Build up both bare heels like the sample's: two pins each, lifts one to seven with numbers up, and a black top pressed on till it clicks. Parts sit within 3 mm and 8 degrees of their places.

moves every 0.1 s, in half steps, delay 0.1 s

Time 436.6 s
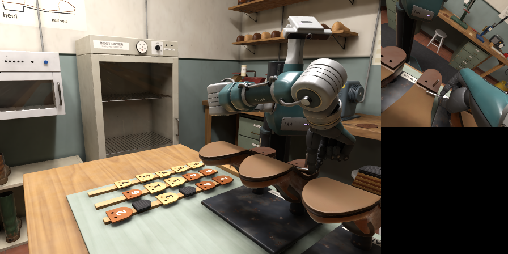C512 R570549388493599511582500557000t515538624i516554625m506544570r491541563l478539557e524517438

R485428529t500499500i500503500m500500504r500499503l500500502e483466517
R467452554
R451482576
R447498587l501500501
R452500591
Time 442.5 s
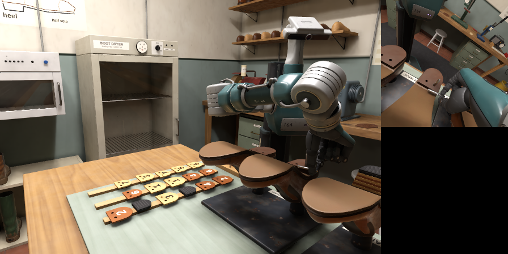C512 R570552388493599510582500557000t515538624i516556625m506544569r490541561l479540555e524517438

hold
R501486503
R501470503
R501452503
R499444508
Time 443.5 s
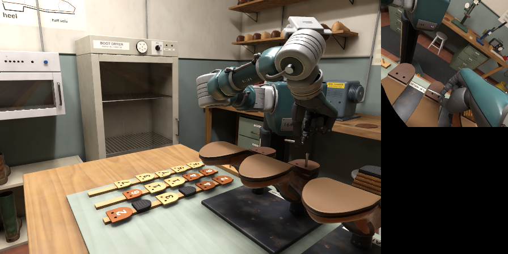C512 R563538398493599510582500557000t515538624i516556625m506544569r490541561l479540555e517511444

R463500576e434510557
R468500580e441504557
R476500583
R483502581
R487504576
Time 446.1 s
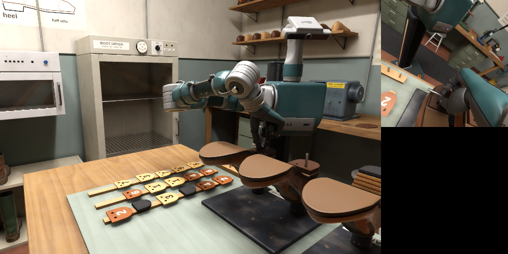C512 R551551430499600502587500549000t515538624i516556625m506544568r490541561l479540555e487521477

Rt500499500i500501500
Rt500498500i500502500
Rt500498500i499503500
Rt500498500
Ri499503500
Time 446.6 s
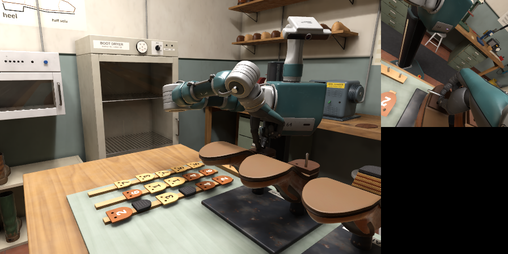C512 R551551430499600502587500549000t515536624i516557625m506544568r490541561l479540555e487521477

Ri499503500
Ri499503500
hold
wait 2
R501498503i500502500
R501494503
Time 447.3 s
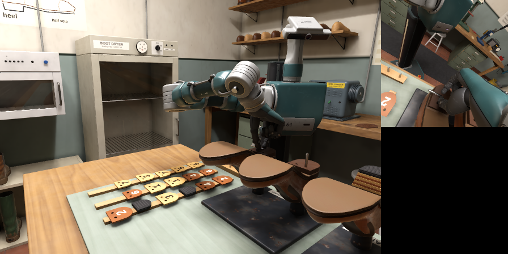C512 R551551430499600502587500549002t515535624i516560624m506544568r490541561l479540555e487521477

R502486501t500499500i500500501m500500501r500500501l500500501
R504478501t500498500i500500501m500499503r500500502l500500502
R503470503t500498500m500499504r500500503l500499503
R501464503t500498501
R501470503i499500500m500500502r500500502l500499502
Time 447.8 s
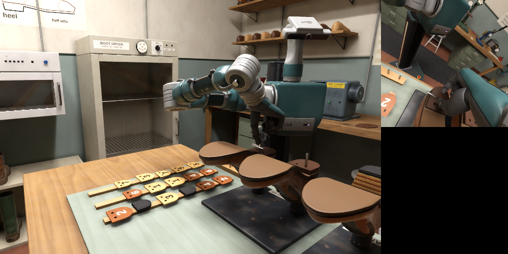C512 R551546431499600502587500549004t515533624i516561625m506543572r490541563l478540557e487520476

Rm500500502r500500502
Rl501500501
hold
R504498501r500499501
R498498510498500499500
R487498523494500498500
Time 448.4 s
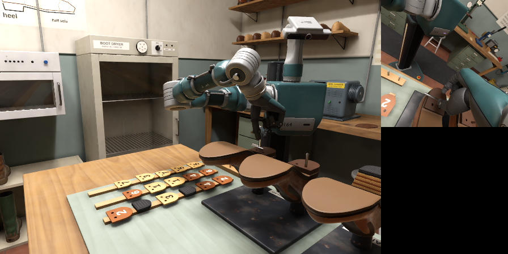C512 R551543431499600502587500549005t515532625i515561626m506543574r491540566l479539559e488519475

R481500534486498493500
R482500532475498487500
R486500527468500482500
R489500524468500482500
R490500522468498482500
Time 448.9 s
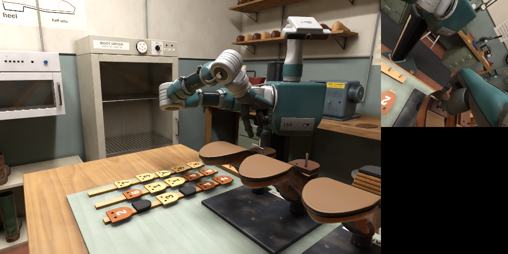C512 R547543437510598483587500550005t515532625i515561626m506543574r491540566l479539559e482521490

R490500520466498481500
R490502520466500481500
R490502520468500482500
R489502517468498482500
R490502515469498480500
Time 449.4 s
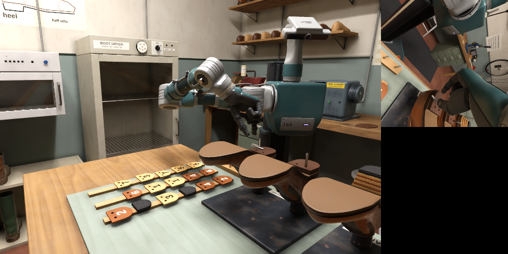C512 R545543441526586455586501550005t515532625i515561626m506543574r491540566l479539559e479524512

R491502518469500480500e509514586
R491504518466500481500
R491504518466498481500
R492504516468498482500
R493506514468498482500e522522568
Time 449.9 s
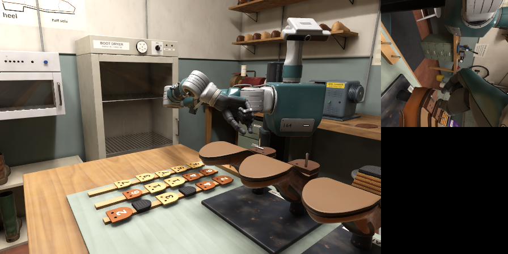C512 R543543444540563433586500551005t515532625i515561626m506543574r491540566l479539559e481527534

R493508514468498482500
R493512514468500482500
R493516514468500482500e526546550
R495518513468498482500e526562539
R495520509468498482500e526570527
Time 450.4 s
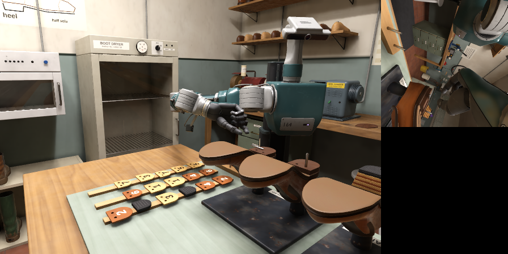C512 R541545447549532419586500552005t515532625i515561626m506543574r491540566l479539559e488534550

R496524505469498480500e527568520
R499526502469498480500e529574515
R505532493473500486500e525570501
R513534483484500492500e514558484
R518528475e503542475
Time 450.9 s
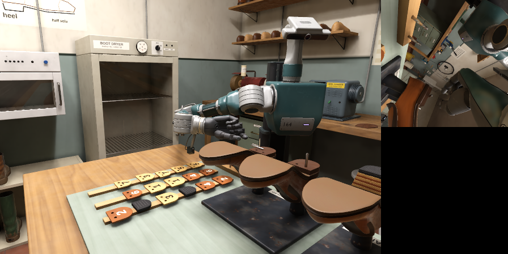C512 R541551447552501415585500552005t515532625i515561626m506543574r491540566l479539559e495553555

R519514473e498534470
R515504478500500500500e498522476
R508500490e500510487
hold
hold
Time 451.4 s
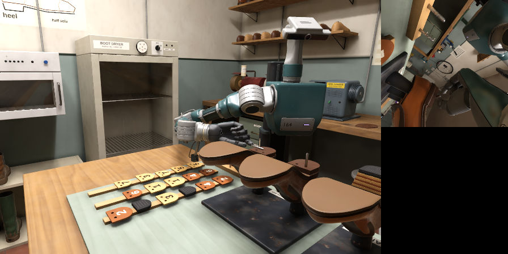C512 R544554442553499415585500553005t515532625i515561626m506543574r491540566l479539559e495561549

R510500495e500506494
R517500487e499512485
R518500485e498512482
R511500487e500514487
R507498492e504518489
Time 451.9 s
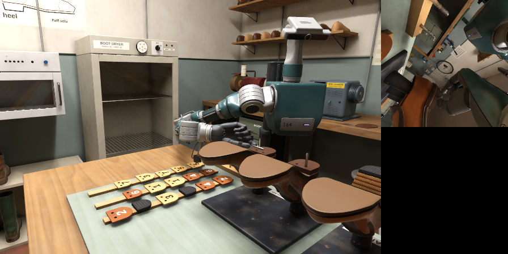C512 R546554440553500415585500553005t515532625i515561626m506543574r491540566l479539559e495562547

R504498495e505518491
Re504510495
hold
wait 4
R503502499
hold
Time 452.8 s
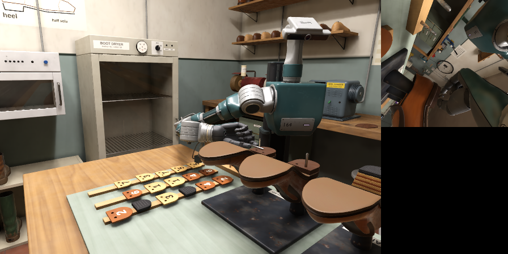C512 R547554439553500415585500553005t515532625i515561626m506543574r491540566l479539559e495565545

R503500499
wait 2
Rt500504500i500497500
Rt501506500i501495500e504508500
R502498501t500504499i500497499e508514496
Rt501506498i501495498m500500498r499501498l500500499e507512498
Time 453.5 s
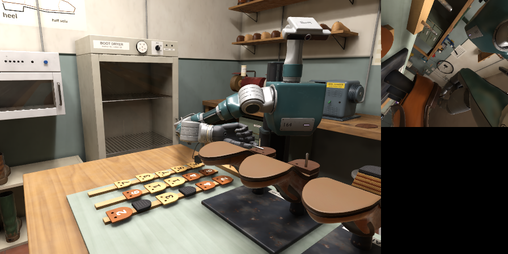C512 R547554439553500415585500553001t515535625i516559626m506543574r491540566l479539559e495566544

Rt500502499i500498499m500501500r499500500l500500501
Rt500504499i500496500m500500499r500500499l500500499
Rm500500498r500500498l500500498
Rm500500497r500500497
Rm500500497r500500497l500500498
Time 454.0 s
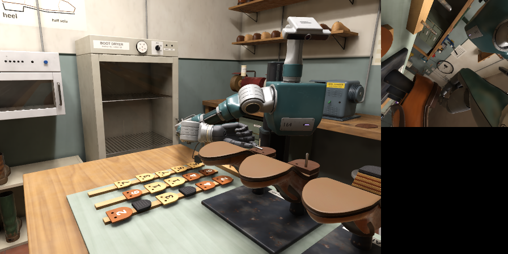C512 R547554439553500415585500553000t515538624i516556625m506544573r490540565l479539558e496567544

Rt500504499m500500497r500501498l500501498
Rr500501498
hold
hold
R502496501t500503500e503506497
R502492501t500502500m500500501e506512496
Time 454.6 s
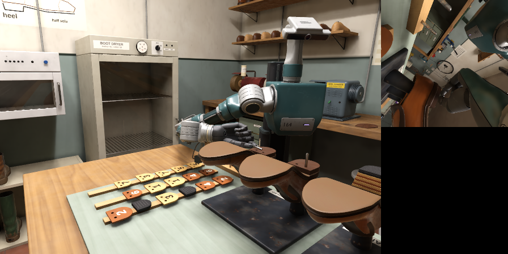C512 R547554439553500415585500553000t515538624i516556626m506544569r490541561l478540555e496567544

R501488503i500498499r500500501l501500501e508516495
R500484504e508514496
R498478510t500502499i500499499m500500501r500500502l500499501e506508500
R495476513m500500502l500499501
R496484511i500499500l500499501
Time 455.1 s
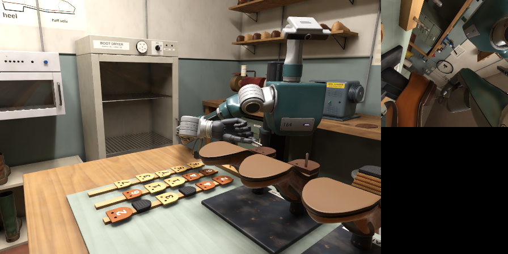C512 R546549440553500415585500553000t515538624i516556625m506544570r490541563l479540556e498570543

Rt501503499i501497499
Rt501504499i501495499m500500499r500500499
Rm500500498l500501499
R503496499r500500498
R501484503506502502500m500500498l500501498
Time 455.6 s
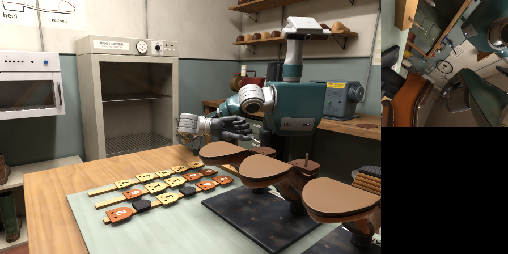C512 R546548441553500415585500553000t515538624i516556625m506544570r490541562l478540556e498570544

R500474504512506507500t500503499i500497499
R502474505522510510500t500502499i500498499l501500500
R503478503527514512500m500500501r500500501
R505484504531516514500t500502500m500500502l501499501
R505486504532516512500t500504499i500497499m500500501
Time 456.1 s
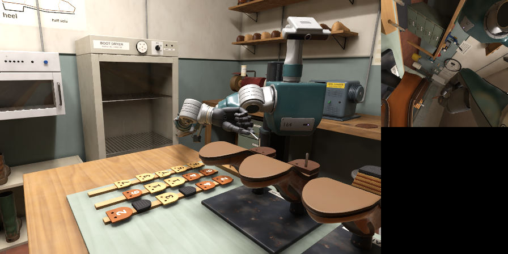C512 R545543442545519413589498545000t515538624i516556625m506544569r490541562l479540556e494562545

R504486501533516510500
R504486500533516510500m500500499r500501499l500501499
R506486500533516510500i500496499
R506486500533514508500m500500499
R504488500536514507500
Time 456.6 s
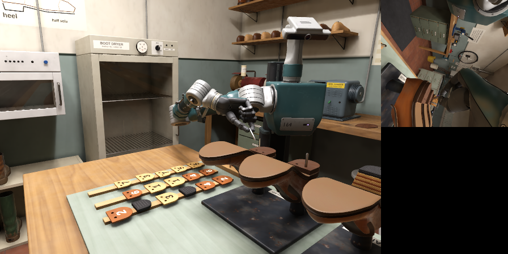C512 R545541442529549418595496531000t515538624i516556625m506544569r490541561l479540555e487549543

R503488499536516507500
R504488500534516506500
R505488498535516504500t500503500i500497499
R505488498535516504500
R503488497535516502500t500502499i500498499m500500501l500499501
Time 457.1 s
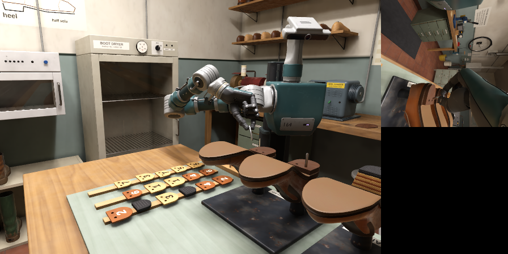C512 R545539442515574435599494515000t515538625i516556625m507544569r490541561l479540555e482537533

R503488499533516502500t500502499r500499501
R503490499534516500500i500499499
R503490497534516500500i500498499m500500501r500500501
R503488497534516500500t500504499i500496499
R503488499535516498500m500500499r499500500
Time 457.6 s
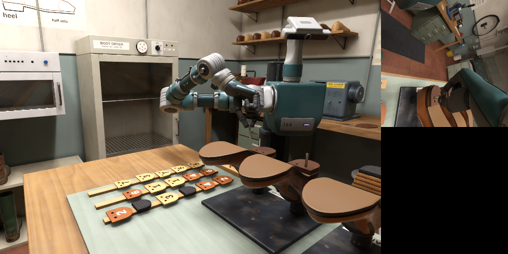C512 R544537442506591460600493499000t515538624i516556625m507544570r490541562l478539556e479529521

R503488499536514496500i501496499r499500499l500501499
R503488499536514496500
R502488494532514495500m500500499
R514492473520510497500i500497499
R529496451
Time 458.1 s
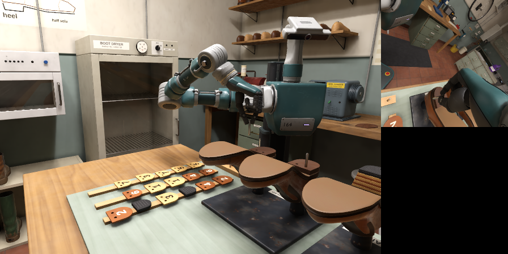C512 R544534442506599489598492483000t515538624i517555625m507544569r490541561l478540555e479523510

R543498429e510464431
R549498414e516460423
R551498408e526458414
R550500410
R549498414
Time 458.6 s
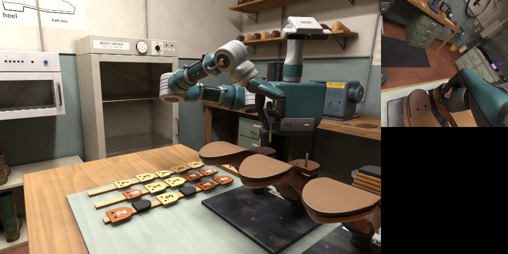C512 R556534421506599491598493482000t515538624i516556625m507544569r490541561l478540555e483513490

R546500421
R539506434
R529516449
R517524472
R508526490e501504496
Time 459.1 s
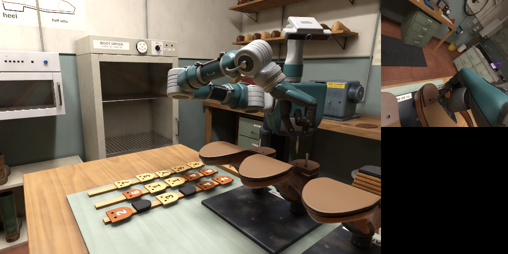C512 R565537402506599491598493482000t515538624i516556625m507544569r490541561l478540555e491508472

R502518501
hold
hold
hold
R506502507498500506500
R507506509496500511500
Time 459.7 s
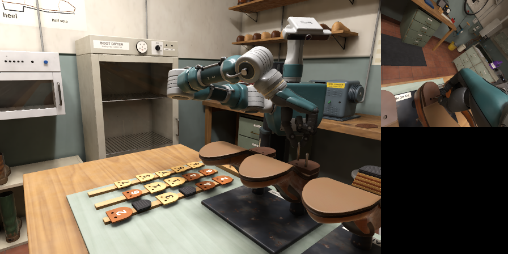C512 R565540402506599490598492482000t515538624i516556625m507544569r490541561l478540555e492509471

R508508507497500509500
R505508504
hold
hold
hold
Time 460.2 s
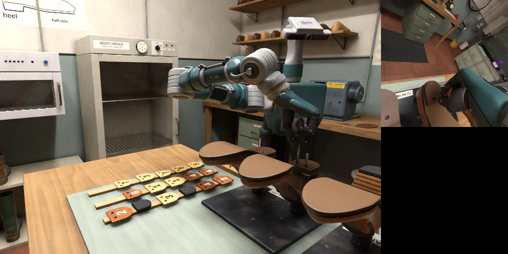C512 R566542403501599488598497482000t515538624i516556625m507544569r490541561l478540555e492508471

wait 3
R503498503
hold
hold
Rt501503499
hold
hold
R499500502
Rt501504499
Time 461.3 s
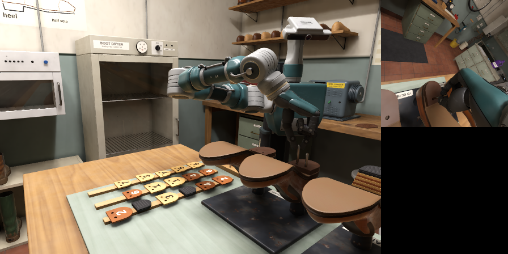C512 R566542403501599488598497482000t516538624i516556625m507544569r490541561l478540555e492508471

hold
R504502501r500500499
hold
R501504503
R501506503
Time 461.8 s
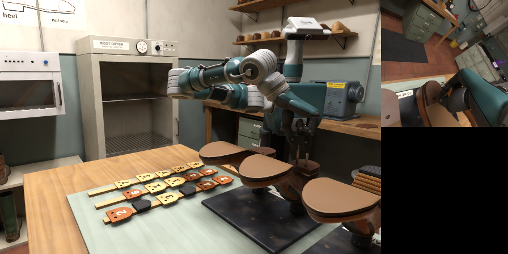C512 R566543403501599488598497482000t516538624i516556625m507544569r490541561l478540555e492508471

hold
hold
hold
R504504501
R504510501
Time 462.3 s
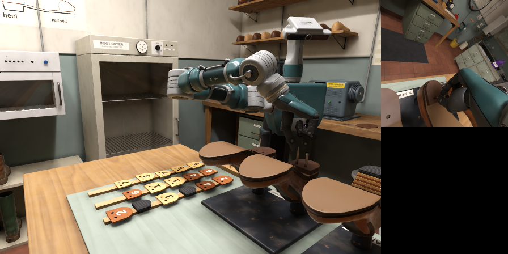C512 R566543403501599488598497482000t516538624i516556625m507544569r490541561l478540555e492509472

R502512501
R502508501
R501504503
hold
hold
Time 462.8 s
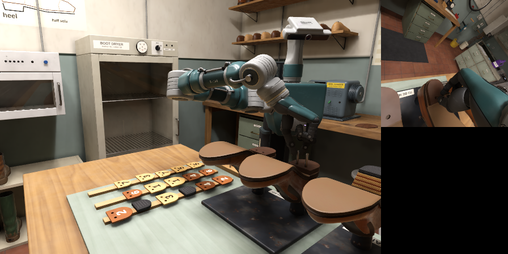C512 R566546402501599488598497482000t516538624i516556625m507544569r490541561l478540555e491510471

hold
Rt500502499i500498499
Rt500499500i500499500
Ri500501500
Rt500498500i500502500
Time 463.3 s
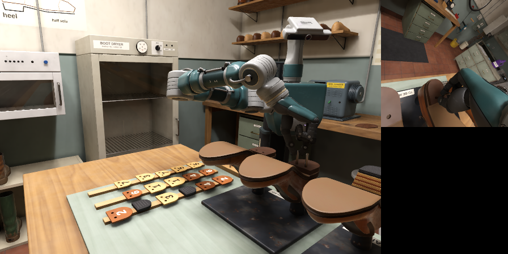C512 R566546403501599488598497482000t516537624i516556625m507544569r490541561l478540555e491510472

Rt500498500i500503500
Rt500497500i499503500
Rt500496500i499504500m500500502r500500502l500500501
Rm500499503r500499503l501499503
Rm500499504
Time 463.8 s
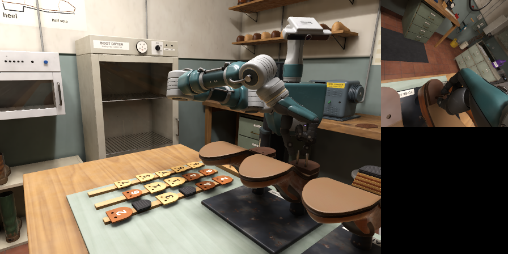C512 R566546403501599488598497482004t516533624i516560625m507544570r490541562l478540556e491510472

Rr500500502l501499503
R503488503m500500502r500500502
R503466503r500500502
R494458521
R480468554502500501500e478496543
